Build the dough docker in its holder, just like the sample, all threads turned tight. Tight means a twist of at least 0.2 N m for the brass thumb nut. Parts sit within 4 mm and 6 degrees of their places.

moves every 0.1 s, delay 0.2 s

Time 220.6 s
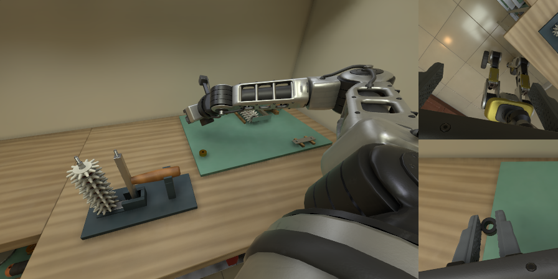C536 R484574380453561563580500560020e579530329 L405494239500600500569500572110e419473176 E454537

R470471447499503500500e462478515
R470473447500504500500e452474514
R470475446500504500500e445473511
R469477445500504500500e438470506
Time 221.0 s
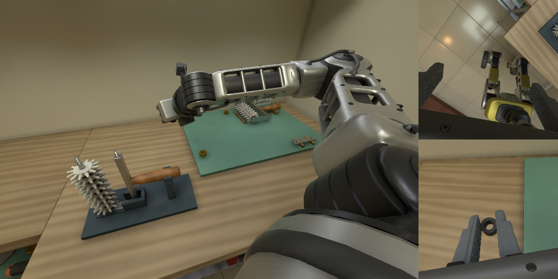C536 R472561358456562565583500556020e567524335 L405494239500600500569500572110e419473176 E454537

R469480444500503500500e433470499
R468483443500503500500e429472491
R468488443e430477484
R468492443500502500500e432475474
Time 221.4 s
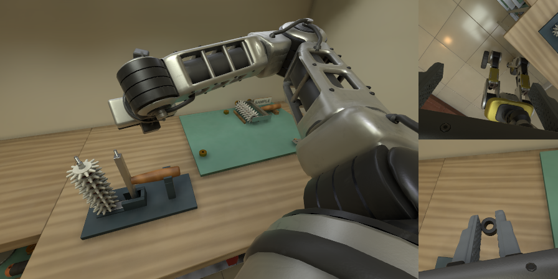C536 R459551334460561568586500551020e541511337 L405494239500600500569500572110e419473176 E454537

R471497447500503500500e440467465
R475501454e452469462
R482503467499501500500e469478469
R489504480499501500500e482485478
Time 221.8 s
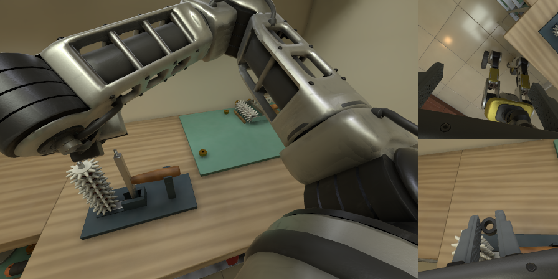C536 R446547311463561570588500547020e513499326 L405494239500600500569500572110e419473176 E454537

R495502491e492491488
hold
hold
hold
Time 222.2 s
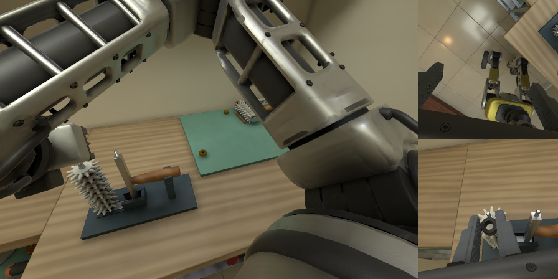C536 R441548301464561570589500546020e503492316 L405494239500600500569500572110e419473176 E454537

R498500505
R495501509
R493502512
R494502512
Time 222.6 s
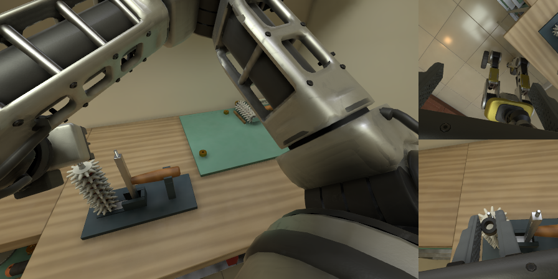C536 R441548301464562570589500546020e504492317 L405494239500600500569500572110e419473176 E454537

R496502509
R497502506
R498506502
R500510500
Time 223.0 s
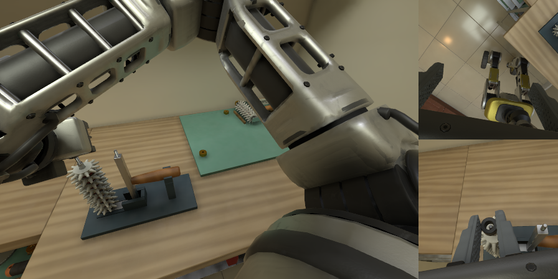C536 R438549306464562570589500546020e505494318 L405494239500600500569500572110e419473176 E454537

R500514500
R500514500
R500513500
R500510500
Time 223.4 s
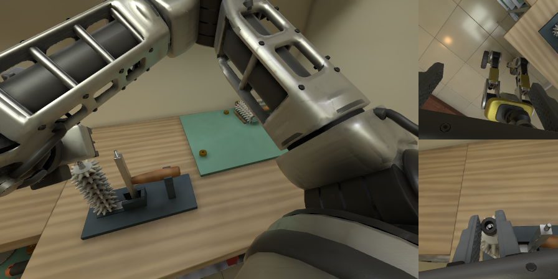C536 R438553307464562570589500546020e504496319 L405494239500600500569500572110e419473176 E454537

R500507500
R500504500
hold
hold
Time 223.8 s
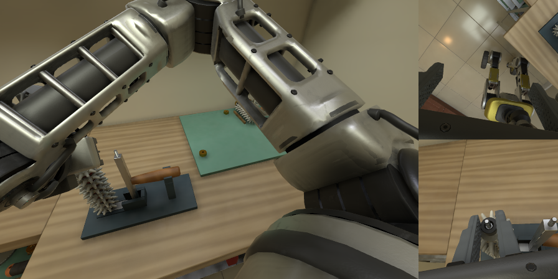C536 R438557307464562570589500546020e502498319 L405494239500600500569500572110e419473176 E454537

hold
R500500500500500500510
hold
hold
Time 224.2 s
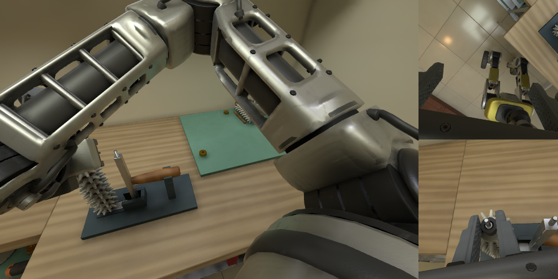C536 R438558307464562570589500546020e502498319 L405494239500600500569500572110e419473176 E454537

hold
R500497500
R500490500
R500478504500499499506
R501466510500497499500
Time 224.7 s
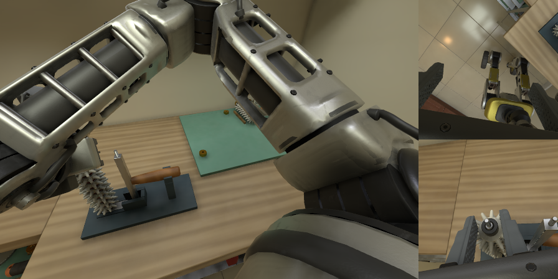C536 R438557307464562570589500546030e502498319 L405494239500600500569500572110e419473176 E454537

R508464522499495498500e537486511
R519473535499492497500e554494521
R533486541499490496500e566505526
R546498540499491497500e573514525
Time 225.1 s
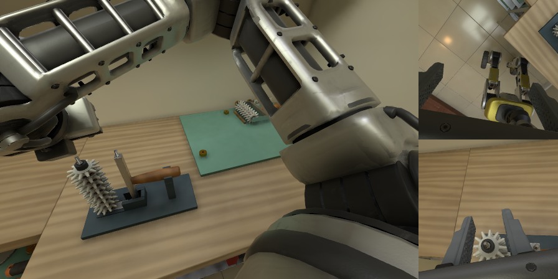C536 R440544313461563567586499551036e511493322 L405494239500600500569500572110e419473176 E454537

R553505535499493498500
R556509531499495498500
R557513528499493497500
R557515526498489495500
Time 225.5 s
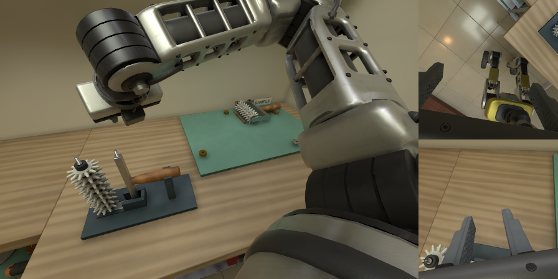C536 R459543329456566561579496561036e541498332 L405494239500600500569500572110e419473176 E454537

R557516524498484493500
R556516522497481493500
R556517521497480492500
R557518522498480492500e546557457
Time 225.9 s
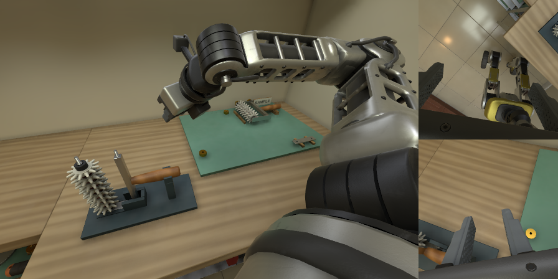C536 R483550340450571550565492575036e576519330 L405494239500600500569500572110e419473176 E454537

R558519521498480492500e534551458
R559519520497481493500e522542463
R560520519497481493500e514531469
R560520519498482493500e510521475
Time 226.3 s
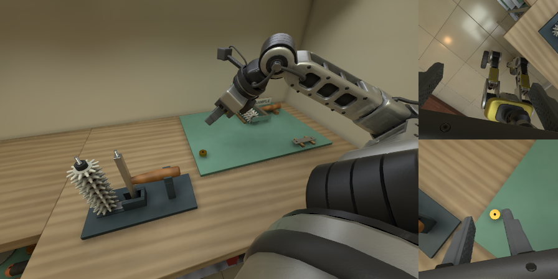C536 R508557349446578532540490591036e598543312 L405494239500600500569500572110e419473176 E454537

R560520519499483492500e506512483
R560520519498483492500e504506490
R561520519498483493500e502501495
R561521520498484493500e502496499
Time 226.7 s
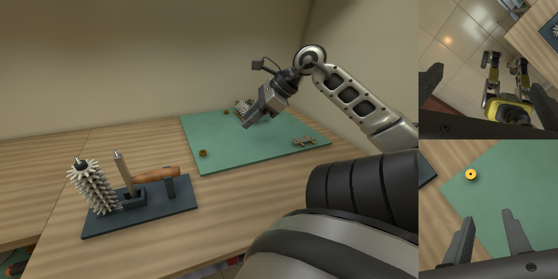C536 R533565357447584516515491598036e603554301 L405494239500600500569500572110e419473176 E454537

R561521519498485493500
R561521519498485492500e502482507
R562520519499485492500e502473510
R561520519499485493500
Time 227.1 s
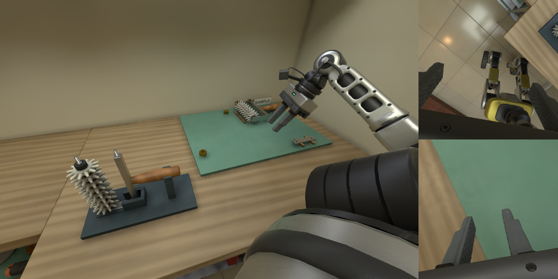C536 R559574365452588501491494599036e604553300 L405494239500600500569500572110e419473176 E454537

R555518517499487494500
R544515514499490494500
R535511511499492495500
R531510510499492495500
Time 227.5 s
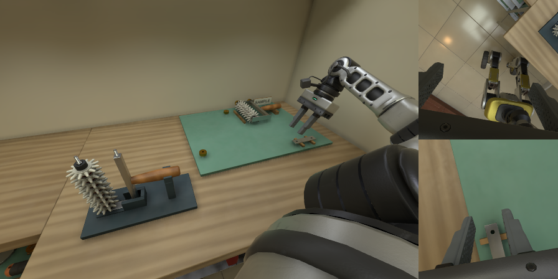C536 R583582372459591490471497596036e603544305 L405494239500600500569500572110e419473176 E454537

R524508508499494496500
R512504505
hold
hold
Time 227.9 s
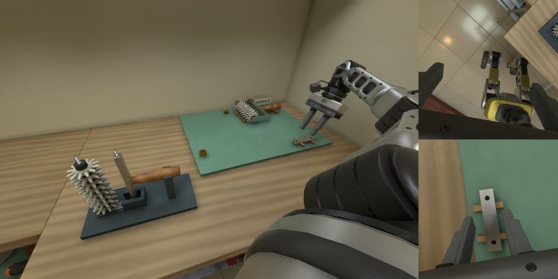C536 R594586375464592486462500593036e598538312 L405494239500600500569500572110e419473176 E454537

hold
hold
R499504499500502500500
R498510499500504500500
R499517499500505500500
